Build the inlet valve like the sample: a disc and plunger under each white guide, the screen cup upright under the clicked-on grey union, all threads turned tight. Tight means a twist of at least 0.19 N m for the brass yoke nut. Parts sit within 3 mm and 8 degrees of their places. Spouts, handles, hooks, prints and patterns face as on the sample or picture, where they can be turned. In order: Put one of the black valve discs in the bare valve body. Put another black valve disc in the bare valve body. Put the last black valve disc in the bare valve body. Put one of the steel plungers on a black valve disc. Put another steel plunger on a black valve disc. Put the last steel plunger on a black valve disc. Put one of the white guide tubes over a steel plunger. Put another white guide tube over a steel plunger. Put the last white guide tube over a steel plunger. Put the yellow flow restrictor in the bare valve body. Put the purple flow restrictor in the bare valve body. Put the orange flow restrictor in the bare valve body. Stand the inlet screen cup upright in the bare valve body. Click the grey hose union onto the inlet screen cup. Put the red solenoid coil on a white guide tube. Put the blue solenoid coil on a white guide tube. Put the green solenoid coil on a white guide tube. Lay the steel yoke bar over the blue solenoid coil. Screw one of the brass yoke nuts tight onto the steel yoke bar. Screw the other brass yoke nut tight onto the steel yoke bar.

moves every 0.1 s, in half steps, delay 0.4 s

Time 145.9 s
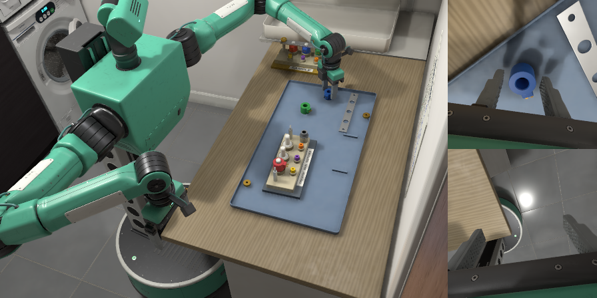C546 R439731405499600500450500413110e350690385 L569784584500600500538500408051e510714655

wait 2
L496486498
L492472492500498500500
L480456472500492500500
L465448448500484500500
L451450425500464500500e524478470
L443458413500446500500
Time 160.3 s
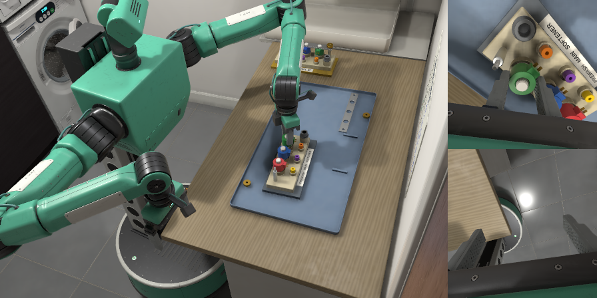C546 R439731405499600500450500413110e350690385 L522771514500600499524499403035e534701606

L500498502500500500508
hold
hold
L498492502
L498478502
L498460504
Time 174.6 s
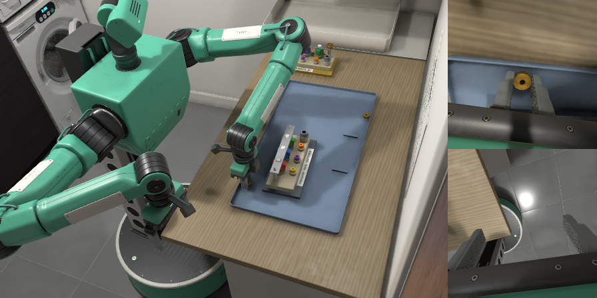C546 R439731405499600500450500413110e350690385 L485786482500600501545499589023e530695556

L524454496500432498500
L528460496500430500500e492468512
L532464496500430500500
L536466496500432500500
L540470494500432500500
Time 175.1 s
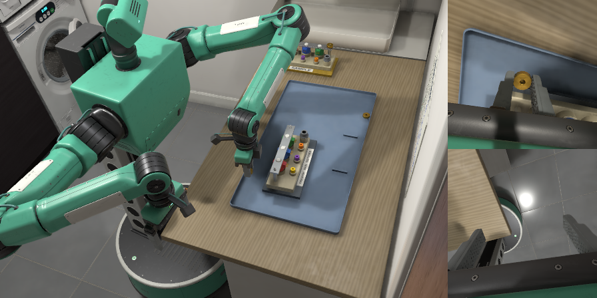C546 R439731405499600500450500413110e350690385 L488771482500600501522499597023e529687561

L542474495498430498500
L544480495500432498500
L544484495500438500500
L536492494500456500500
L526502496500478500500
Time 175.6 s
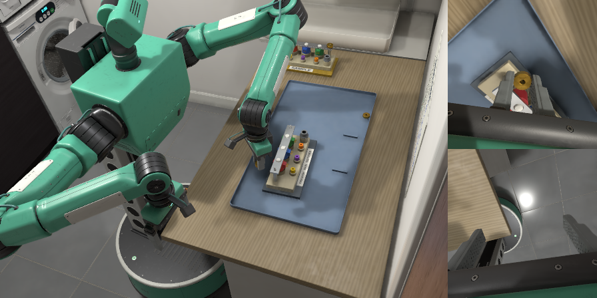C546 R439731405499600500450500413110e350690385 L497761480500600501459499591023e528679564

L512508500500492500500
L504506502
L500502502
hold
hold
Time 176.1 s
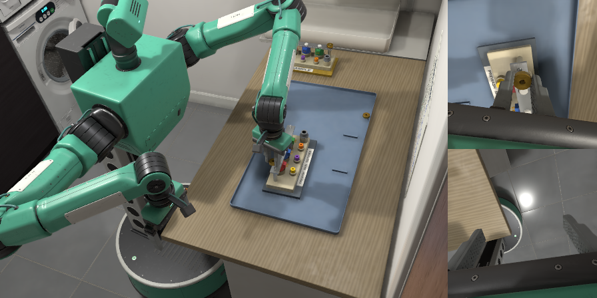C546 R439731405499600500450500413110e350690385 L508759478500600501422499563023e527677566

L498506502
L498512502498500500500
L500518504
L500516504
L500512504
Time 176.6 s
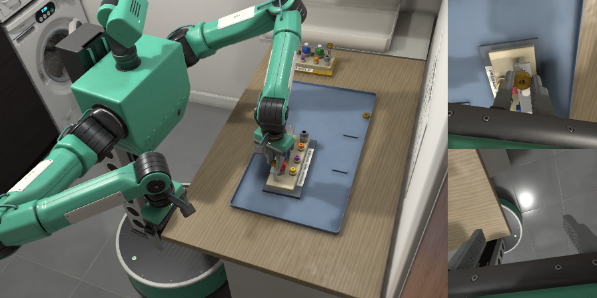C546 R439731405499600500450500413110e350690385 L508760478500600501422499562023e527678565

L498508502
hold
hold
hold
L500498502500528500500
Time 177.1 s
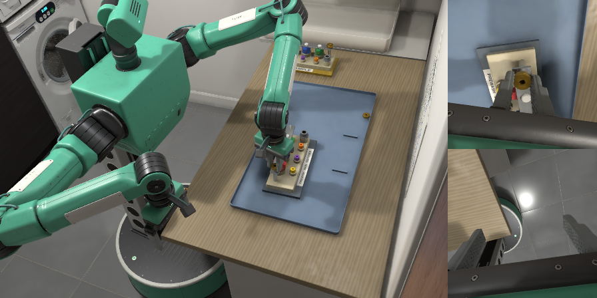C546 R439731405499600500450500413110e350690385 L508764478500600500422500562023e528680565

L500498502500560500500
L500498502500588500500e508520500
L500498504500606500500
L500498504500614500500
L500498504500616500500
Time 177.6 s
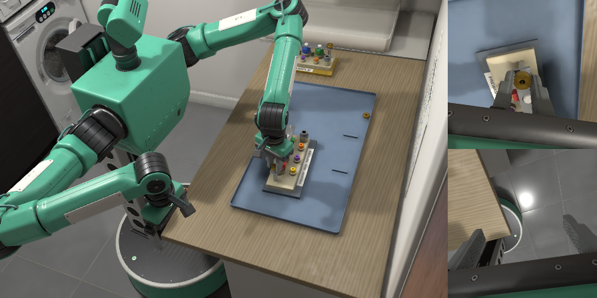C546 R439731405499600500450500413110e350690385 L508765478500600500431500573023e528681565

L500498502500616500500e506522498
L500498502500616500500
L500498502500616500500
L500498502500616500500
L500498502500618502500e506518502
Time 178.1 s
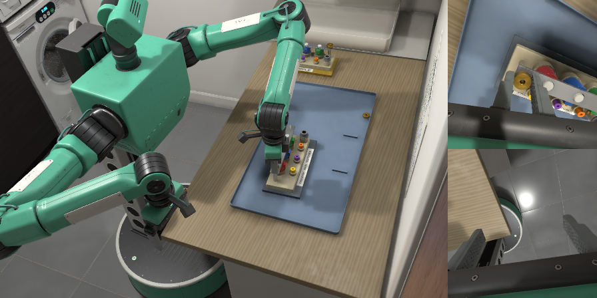C546 R439731405499600500450500414110e350690385 L508765478500600501523499597023e531687566

L500498502500618502500
L500498502500616500500
L500498502500616500500
L500498502500616502500e504516502
L500498502500616502500
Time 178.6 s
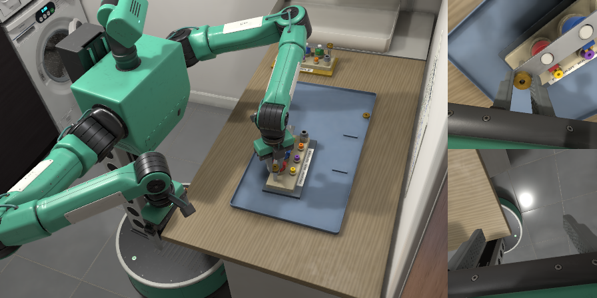C546 R439731405499600500450500413110e350690385 L508765478500600501597500526023e532692566

L500498502500616500500
L500498502500616500500
L500498502500616502500e502512500
L500498504500618502500
L500498502500618500500
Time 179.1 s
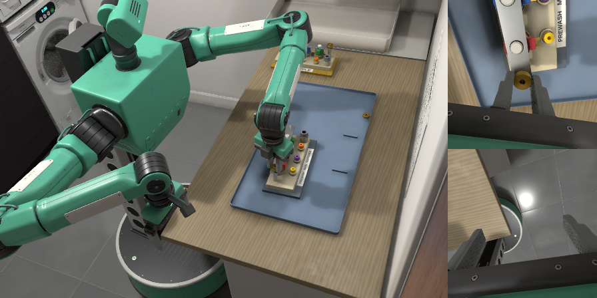C546 R439731405499600500450500413110e350690385 L508765478501600501569500428023e533697567

L500498502500616500500
L500498502500616500500e502510500
L500498502500616500500
L500498502500618500500
L500498504500614500500
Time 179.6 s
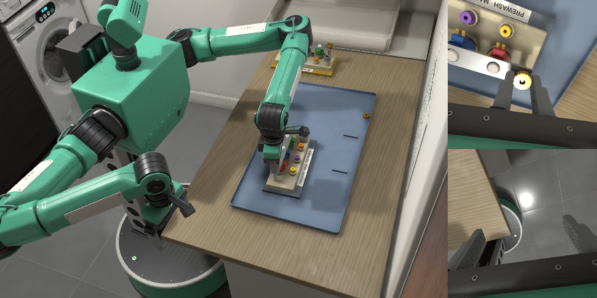C546 R439731405499600500450500413110e350690385 L508765478500600500469500405023e534701567

L500496504500598500500e500504498
L500496504500576500500
L500496504500542500500
hold
L500496502500502500500
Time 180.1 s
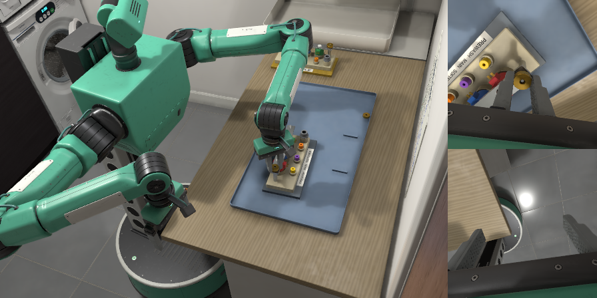C546 R439731405499600500450500413110e350690385 L508765478500600500402500480023e535704567

hold
hold
L500498504500500500510
L500498504500500500508
hold
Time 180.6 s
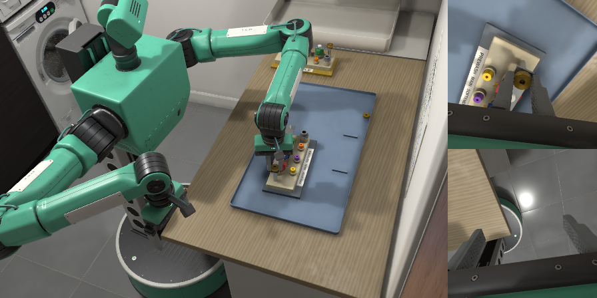C546 R439731405499600500450500413110e350690385 L508765478500600500400500507023e535704567

L498498502
L498498502500494500500
L498498502500470500500
L500498502500444500500
L500498502500416500500
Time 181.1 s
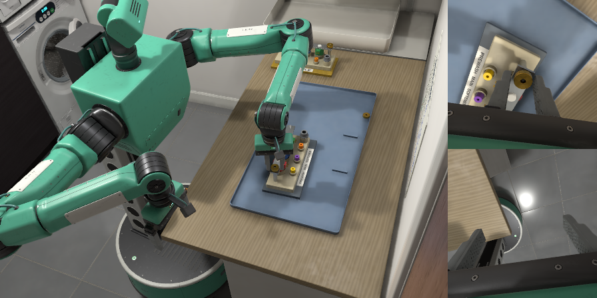C546 R439731405499600500450500413110e350690385 L508765478500600500400500507031e535704568

L500498502500396500500
L498498504500388500500e498488498
L498498504500386500500
L500498504500386500500
L500500502498386500500
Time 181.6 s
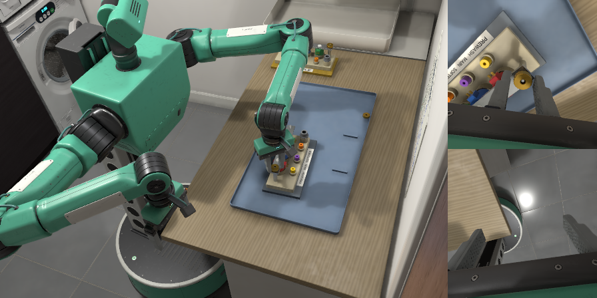C546 R439731405499600500450500413110e350690385 L508765478500600500409500459031e535704567

L500498502498386498500e498486500
L498498502500386498500
L498498502500384500500
L500498502500386500500e496484496
L500498504500386500500
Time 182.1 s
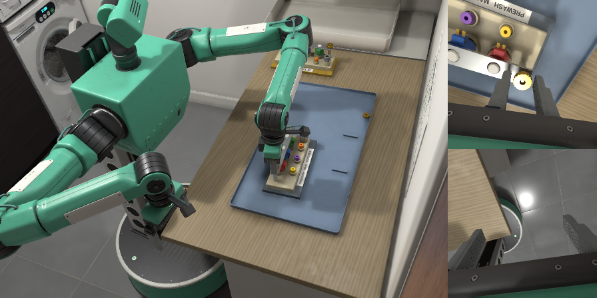C546 R439731405499600500450500413110e350690385 L508765478500600500490500401031e534701567

L498498504500386500500
L498498504500384500500
L500498502500386500500
L500498502500386498500e496484498
L500498502500386498500
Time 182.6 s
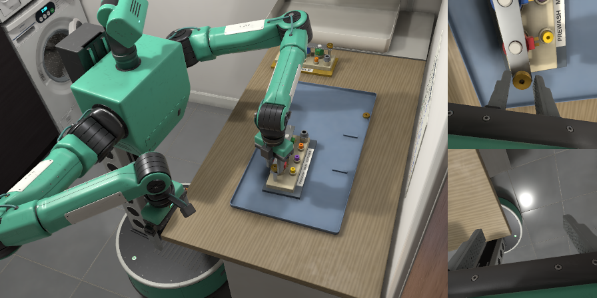C546 R439731405499600500450500413110e350690385 L508765478500600501582500442031e533696567

L498498504500386498500
L498498504498386500500e494480498
L498498502498386500500
L500498502500386500500
L500498502500386500500
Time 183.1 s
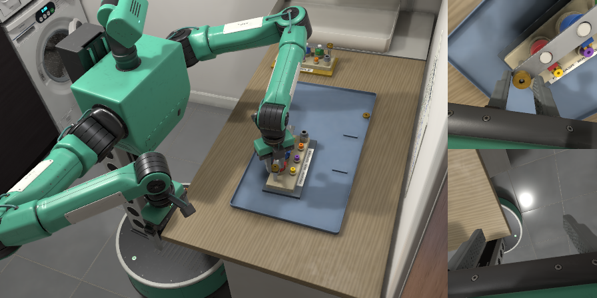C546 R439731405499600500450500413110e350690385 L508765478500600501590499543031e532693566

L500498502500390500500
L498498502500406500500e492480494
L498498504500426500469
L498498502500458500500
hold
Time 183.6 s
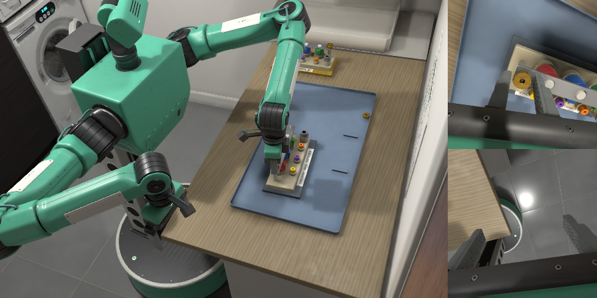C546 R439731405499600500450500413110e350690385 L508765478500600500508500600031e531687566

L500500504500498500500
hold
hold
L500500504500528500500
L500500504500560500500
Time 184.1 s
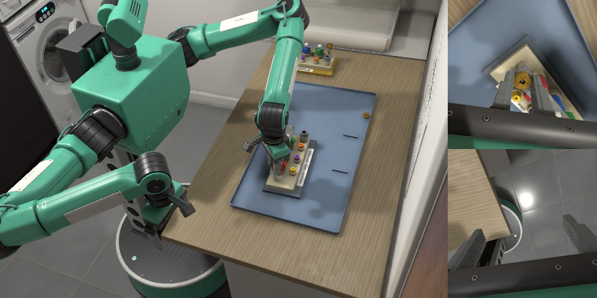C546 R439731405499600500450500413110e350690385 L508765478499600500463500593024e530684565

L500500504500588500500
L500500504500604500500
L500500504500612500500e506520498
L500500502500616500500
L500500502500616500500
L500500502500614500500
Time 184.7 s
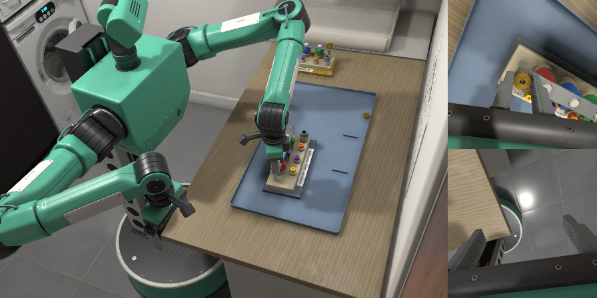C546 R439731405499600500450500414110e350690385 L508765478499600500511500599024e531687566

L500500502500616500500e504518498
L500500502500616500500
L500500502500616500500
L500500502500616500500
L500500502500614500500e504518500
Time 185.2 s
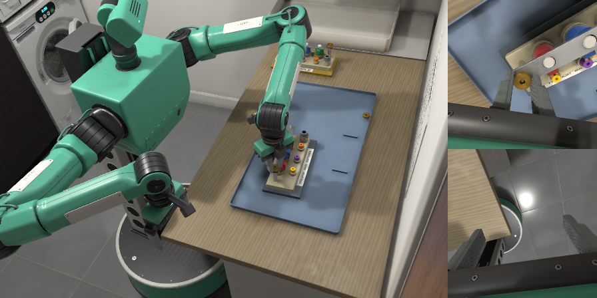C546 R439731405499600500450500413110e350690385 L508765478500600501592500539024e532692566

L500500502500614502500
L500500502500616502500e502514498
L500500502500616500500
L500500502500614500500
L500500502500616502500
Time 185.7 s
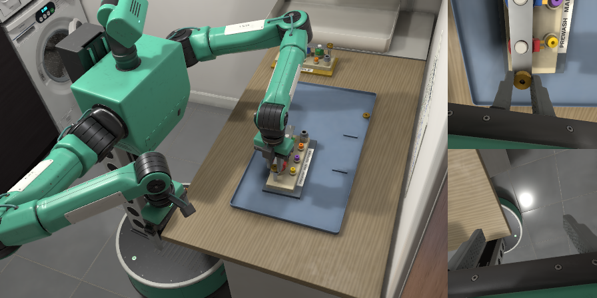C546 R439731405499600500450500413110e350690385 L508765478501600501579500439024e533697567

L500500504500616500500e502512500
L500500504500614500500
L500500504500614500500
L500500504500616500500
L500500504500616500500e500508496
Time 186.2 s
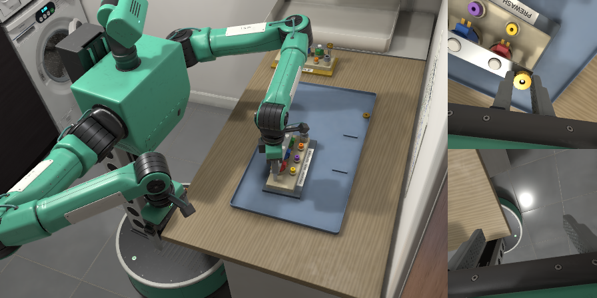C546 R439731405499600500450500413110e350690385 L508765478500600500484500401024e534701567

L500500504500612500500
L500500504500596500500
L500500504500576500500
L500500504500542500500
L500500504500514500500
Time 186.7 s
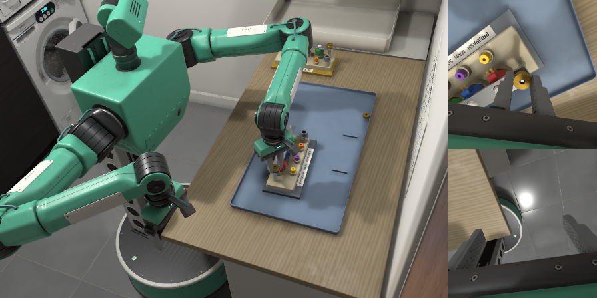C546 R439731405499600500450500414110e350690385 L508765478500600500406500465024e535703568

hold
hold
L500500504500500500510
L500500504500500500508
hold
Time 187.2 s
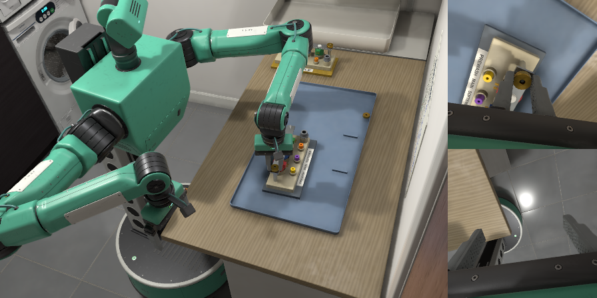C546 R439731405499600500450500413110e350690385 L508765478500600500401500510024e535705568

hold
L498498502500484500500
L498498502500458500500
L500498502500428500500
L500498502500402500500e498488496
L500498502500390500500
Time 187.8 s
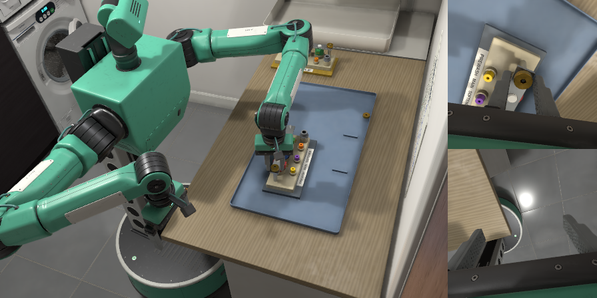C546 R439731405499600500450500413110e350690385 L508765478500600500401500510032e535705568

L498498504500386500500
L498498504500386500500
L500498502500384500500e498486500
L500498502500386500500
L498498502500384498500
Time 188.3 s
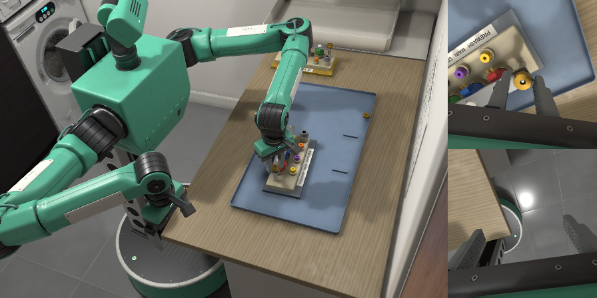C546 R439731405499600500450500413110e350690385 L508765478500600500417500444032e535703567

L500498504500386498500
L500498504498386500500e496486496
L500498504498386500500
L498498504500384500500
L498498502500384500500
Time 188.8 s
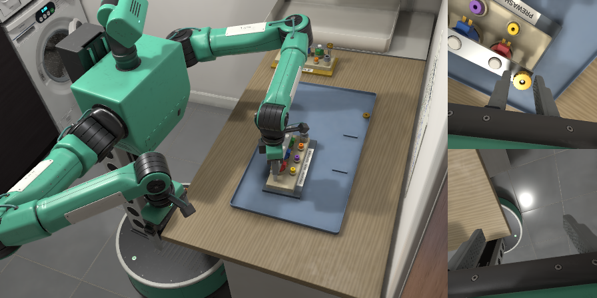C546 R439731405499600500450500413110e350690385 L508765478501600501509501400032e534700567

L500498502500386500500
L500498502500386500500e496482498
L500498502500384498500
L498498502500386498500
L498500504500386500500
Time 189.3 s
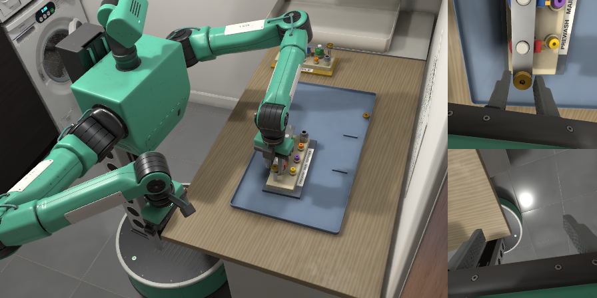C546 R439731405499600500450500413110e350690385 L508765478500600501591500459032e533696567

L498498504500386500500
L500498502500386500500e492478494
L498498502500384498500
L498498502500384498500
L498498502500396500500
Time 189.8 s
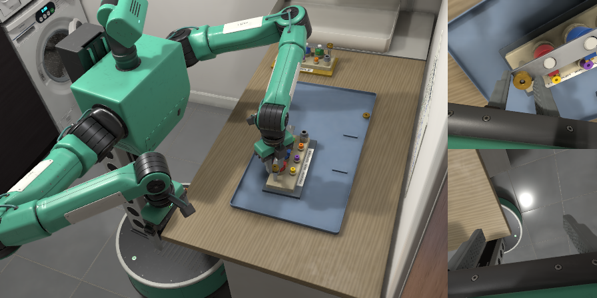C546 R439731405499600500450500413110e350690385 L508765478500600501580500560032e532692566

L500498504500414500500
L500498504500442500468
L500498502500472500500
hold
hold
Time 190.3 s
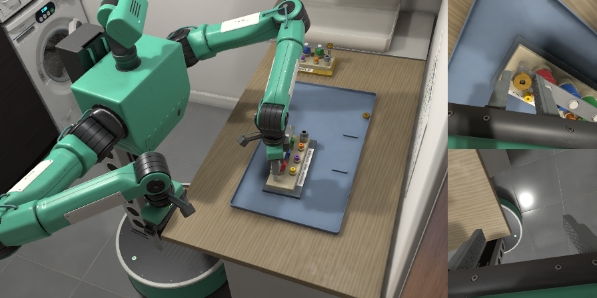C546 R439731405499600500450500413110e350690385 L508765478500600501490499599032e530686565

hold
hold
L500498504500528500500
L500498504500560500500
L500498504500588500500e506516500
L500498504500604500500
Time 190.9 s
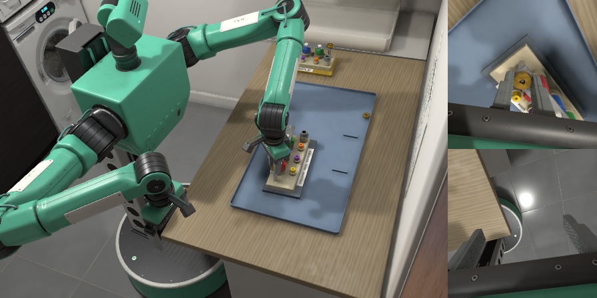C546 R439731405499600500450500413110e350690385 L508765478499600501464499593024e530685565

L500498504500612500500
L500498504500616500500
L500498504500616500500e504518498
L500498502500616502500
L500498502500616502500
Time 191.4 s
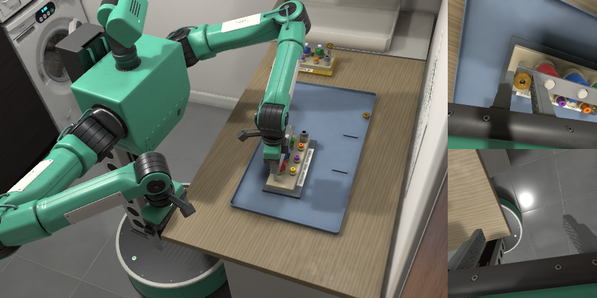C546 R439731405499600500450500414110e350690385 L508765478500600501532499595024e531688566

L500498504500614500500
L500498504498614500500e504516502
L500498504500616502500
L500500504500614502500
L500500502500614502500
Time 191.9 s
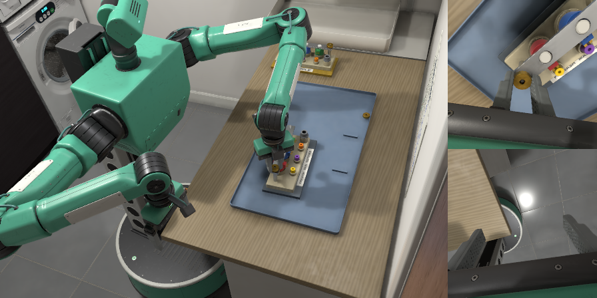C546 R439731405499600500450500413110e350690385 L508765478500600501598499518024e533694566

L500500502500616502500e502514498
L500500504500616502500
L500500504500614500500
L500500504500616500500
L500500504500616500500e500510494
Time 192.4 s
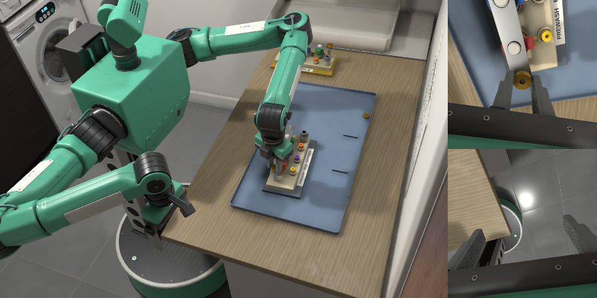C546 R439731405499600500450500413110e350690385 L508765478501600500564500423024e534698567

L500500504500616500500
L500500504500616500500
L500500504500616500500
L500500504500614500500e500510494
L500500504500612500500
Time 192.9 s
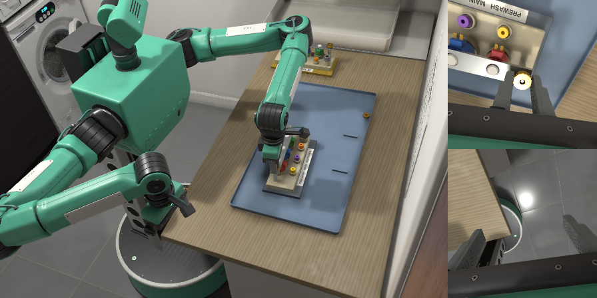C546 R439731405499600500450500413110e350690385 L508765478500600500464500407024e534701567

L500500504500596500500
L500500504500574500500
L500500504500542500500
L500500504500516500500
hold
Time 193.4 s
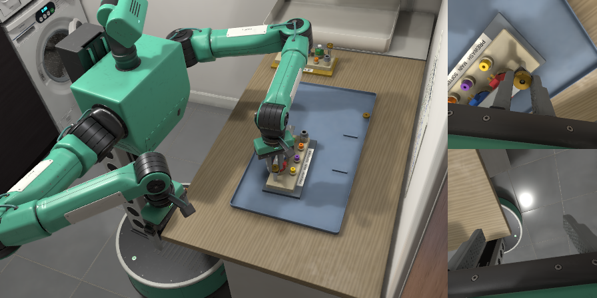C546 R439731405499600500450500413110e350690385 L508765478500600500401500484024e535704568

hold
L500500504500498500510
L500500504500498500508
hold
L498498502500500500500
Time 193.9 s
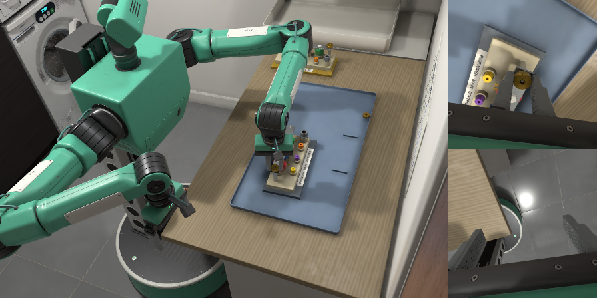C546 R439731405499600500450500413110e350690385 L508765478500600500401500511024e535706568

L498496502500496500500
L498498502500472500500
L500498502500442500500
L500498502500414500500e498488498
L498498502500396500500
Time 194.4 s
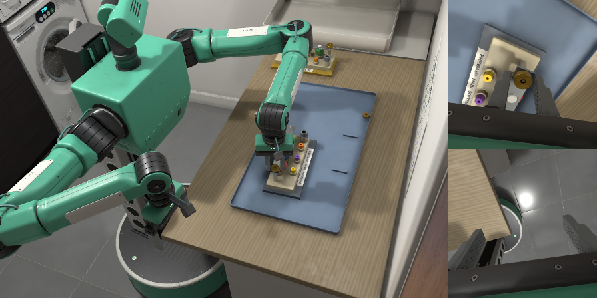C546 R439731405499600500450500413110e350690385 L508765478500600500401500510032e535706568

L498498502500388498500
L500498502500386500500
L500498504500386500500
L500498504500384500500e498488498
L498498502500384500500
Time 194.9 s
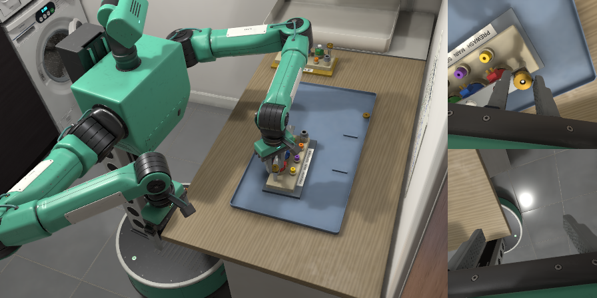C546 R439731405499600500450500413110e350690385 L508765478500600500417500444032e535703567

L498498502500386500500
L500500504500386498500e498488500
L500498504500386498500
L498498502498386500500
L498498502498384500500e496484496
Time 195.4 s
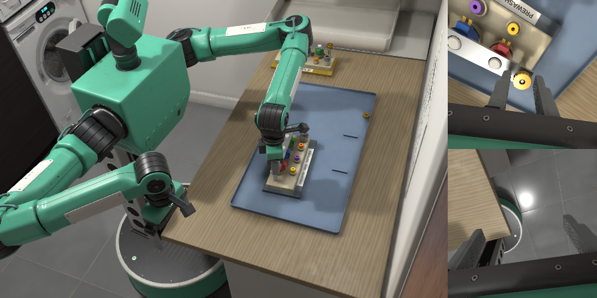C546 R439731405499600500450500413110e350690385 L508765478500600501508501400032e534701567

L500498504500384500500
L500498502500384500500
L500500502500386500500
L500498502500386498500
L498498504500386498500e494480496
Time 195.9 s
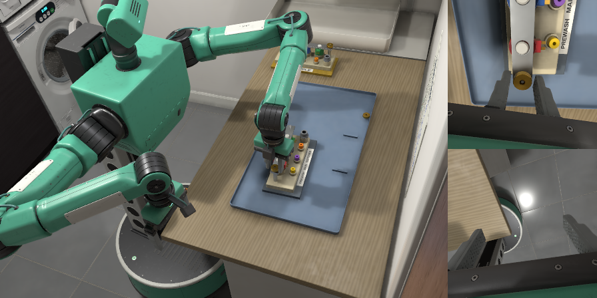C546 R439731405499600500450500413110e350690385 L508765478500600501591500459032e533697567

L498498504500386500500
L498498502500386500500
L500498502500384500500
L500498502500386500500e492476494
L498498502500388500500
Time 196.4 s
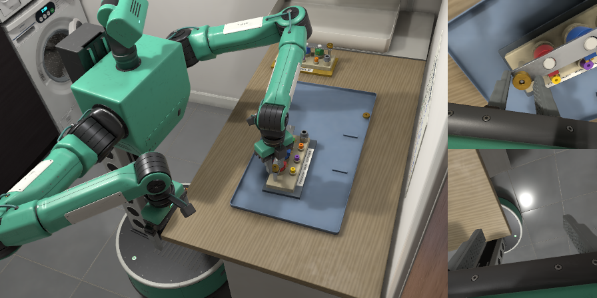C546 R439731405499600500450500413110e350690385 L508766478500600501581499559032e532693566

L498498502500404498500
L500498504500426500468
L500498502500458500500
L500498504
L500498504500498500500
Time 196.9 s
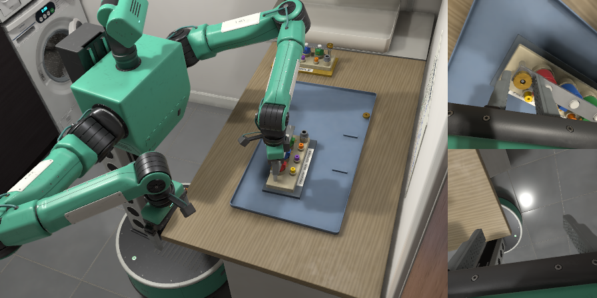C546 R439731405499600500450500413110e350690385 L508765478499600501490499599032e531687566

hold
hold
L500498504500528500500
L500498504500560500500
L500498504500588500500
L500498504500604500500
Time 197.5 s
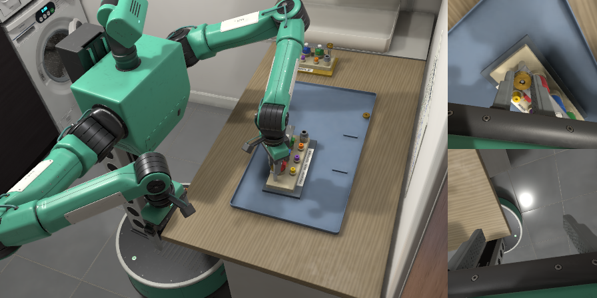C546 R439731405499600500450500413110e350690385 L508765478500600500464499593024e530685565

L500498504500612500500e506520500
L500498502500614500500
L500498502500616500500
L500498502500616500500
L500498502500616502500e504518500
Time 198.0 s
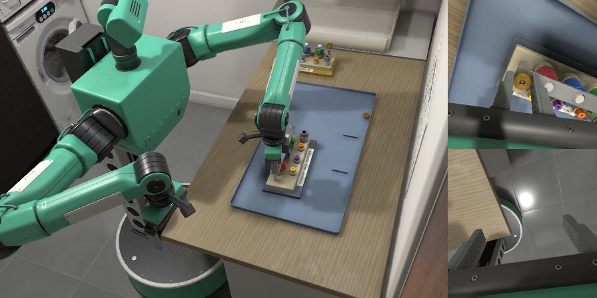C546 R439731405499600500450500413110e350690385 L508765478500600501522499597024e531689566

L500498502500616502500
L500498502500614500500
L500498502500614500500
L500498502500614502500e504514502
L500498502500614502500
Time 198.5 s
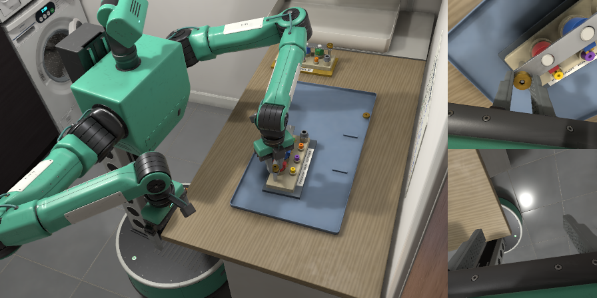C546 R439731405499600500450500413110e350690385 L508765478500600501596500528024e533694566

L500498502500616502500
L500498502500616502500e502514498
L500498502500616502500
L500498502500614500500
L500498504500614500500
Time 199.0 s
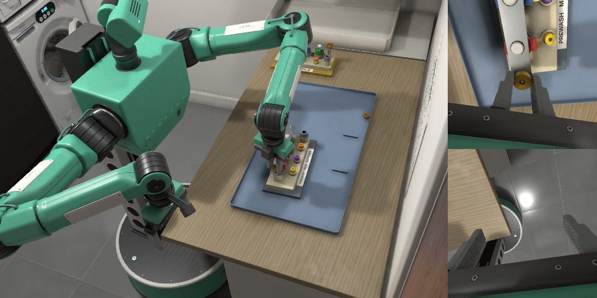C546 R439731405499600500450500413110e350690385 L508766478501600501571500430023e534698567

L500498504500616500500e502510502
L500498504500616500500
L500498504500614500500
L500498504500614500500
L500498504500612500500e500508496
